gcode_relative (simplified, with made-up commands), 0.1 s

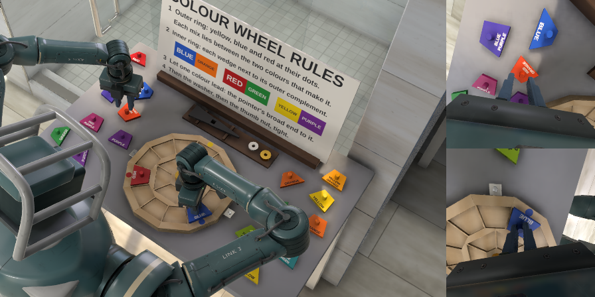R 375 -109 43, -4 -8 -100, -96 -29 6, 12. L 524 252 51, 0 1 -100, 33 -94 -1, 27. Base. Camera -205 -528 1401, 47 29 -83, 56 -83 4

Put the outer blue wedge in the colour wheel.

T1 G91 G1 X1.2 Y2.1 Z-0.5 A0.0 B0.0 C0.0 S7.7
